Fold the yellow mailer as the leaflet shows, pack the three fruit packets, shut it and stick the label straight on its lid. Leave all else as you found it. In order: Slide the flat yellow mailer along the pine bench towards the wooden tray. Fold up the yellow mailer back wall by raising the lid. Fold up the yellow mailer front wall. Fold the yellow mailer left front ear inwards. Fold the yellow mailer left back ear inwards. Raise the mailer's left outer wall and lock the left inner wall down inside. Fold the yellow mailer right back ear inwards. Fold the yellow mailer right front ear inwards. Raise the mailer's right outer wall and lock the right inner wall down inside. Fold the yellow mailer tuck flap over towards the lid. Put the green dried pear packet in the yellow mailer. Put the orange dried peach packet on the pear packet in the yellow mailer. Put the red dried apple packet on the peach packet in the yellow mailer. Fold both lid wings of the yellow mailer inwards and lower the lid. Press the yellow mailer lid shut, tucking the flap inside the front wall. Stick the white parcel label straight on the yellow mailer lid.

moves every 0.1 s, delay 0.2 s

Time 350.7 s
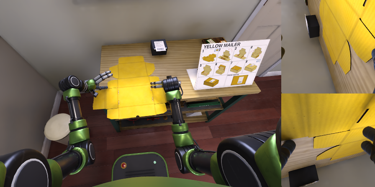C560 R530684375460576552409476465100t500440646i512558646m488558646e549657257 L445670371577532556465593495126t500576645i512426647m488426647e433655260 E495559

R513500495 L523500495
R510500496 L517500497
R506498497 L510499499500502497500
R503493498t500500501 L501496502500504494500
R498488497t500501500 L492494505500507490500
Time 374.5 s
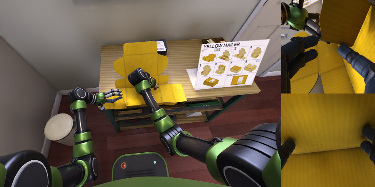C560 R507686366494596527401497490100t500441645i512557647m488557647e534652276 L460674350593521529480598494030t500524646i512477646m488477646e435656255 E495559

Rt500501501 L478500568
L492501566
L504502559500501502500
R501509498i500492501 L516505545
Ri500493501 L524508530
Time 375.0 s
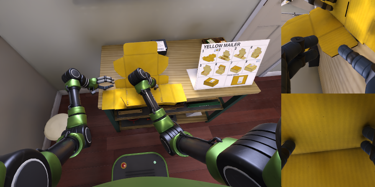C560 R507686366494596527401497490100t500441646i512557647m488557647e534652276 L449675375594527520474596494029t500524645i512477646m488477646e426644284 E495559

Rt500501500 L526511511
L522511495
L515505482500499500500
L508497473500498500500
Rt500501500i500493502 L507488469500497500500
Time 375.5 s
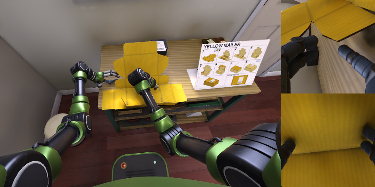C560 R507686366495596527400497490100t500441646i512558646m488557647e534652276 L457679382594528520473596494030t500524645i512477646m488477646e429642287 E495559

L509484466500496500500
L516482468500495500500
L523483471500494500500
L531486478501493499500
L536489485502492500500
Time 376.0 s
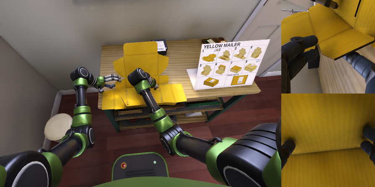C560 R507686366495596527401497490100t500441646i512558646m488557647e534652276 L461674371593528525473596493030t500524645i512477646m488477646e433651273 E495559

Rt500502500 L538494494504494500500t500499500
Ri500494503 L537498501506496502500
L531502505507499502500
L523503505507501502500
L514503504505501502500
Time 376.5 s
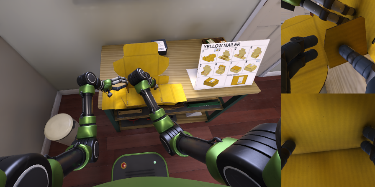C560 R507686366495596527401497490099t500442645i512558647m488557647e534652276 L474671367590528534472596495031t500525645i512477646m488477646e438654264 E495559

hold
Rt500500499
Rt500499500
hold
Ri500494501 Lt500500501
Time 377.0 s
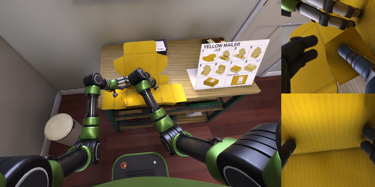C560 R507686366494596527401496490099t500441645i512558647m488557647e534652276 L479672368589528535470595500030t500524645i512477646m488477646e439654264 E495559

L498496499499500499500t500510501i500491500m500491500
L493490497497499498500t500521500i500483500m500482500
R501508498 L484485492494499497500t500532498i500476500m500476500
R501507498 L472485486492500497500t500539496i500473500m500473500
R501502497 L462489477493501496500t500534495i500480500m500480500
R501495497500499497500 L457492468496501495500t500515498
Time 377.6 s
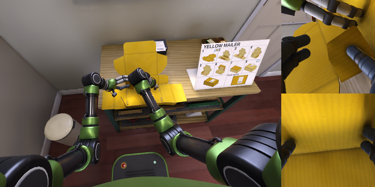C560 R507686366494596527401497490099t500441645i512558646m488557647e534652276 L476669367590528535472596496074t500549645i512458647m488458647e438654264 E495559

R501485495500496498500 L457496456500498493500t500495502
R501473492500491500500i500495501 L459498446504493491500t500488503
R502464487499484502500i500502500 L462500437506488490500t500490502
R503461481497477505500i500505499 L464501433507485489500
R504464477496471506500 L468503435507485489500
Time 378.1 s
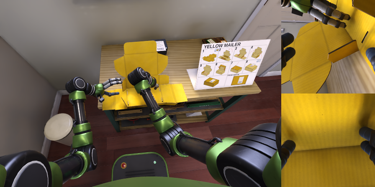C560 R507681364494596526401498485097t500441645i512553648m488557647e534652274 L459666351590521537480598493103t500563645i512442647m488442647e437657247 E495559

R505468476495468508500 L472507440506486490500
R505476476495467508500 L478513449505489492500
R504484476495467508500 L485520459
R504490476495467508500 L491526471502497497500
R504494475495467508500 L496530483
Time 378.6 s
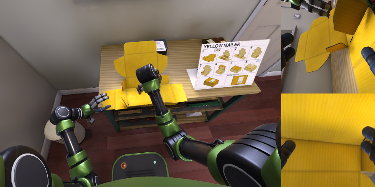C560 R508668355476596514416487448099t500441645i512557647m488557647e539654270 L447669328583505555495600499100t500560645i512442647m488442647e449657225 E495559

R503496476495467509500 L498528495
R503497475495467509500 L499523506
R503499477495469508500 L498516515
R503504479495472507500 L498509520
R502513484496478506500 L498504519
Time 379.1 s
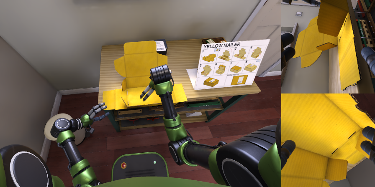C560 R509666344463592491454473416100t500441645i512558647m488557647e544656265 L444680325583503556497600500100t500560645i512442647m488442647e450656224 E495559

R501524489498485504500 L499501514
R501532493499492503500 L500500508
R501535496
R501532498
R501527499500500500500
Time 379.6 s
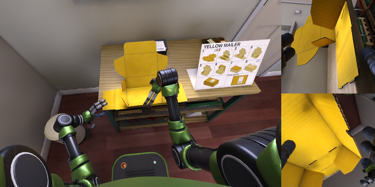C560 R509674340461590479474468409100t500441645i512558647m488557647e547657260 L444681330583503556497600500100t500560645i512442647m488442647e447657227 E495559

R500520499
R500514499
R500508499
hold
Rt500498500 L500500500
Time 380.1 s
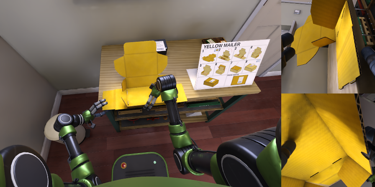C560 R509682340461590480474469409098t500442645i512558647m488557647e547657257 L444681331583503556496600500100t500560645i512442647m488442647e447657228 E495559

hold
Rt500497500
Rt500496500
hold
Rt500495500 L501498501
L501497502
Rt500494500 L502495503
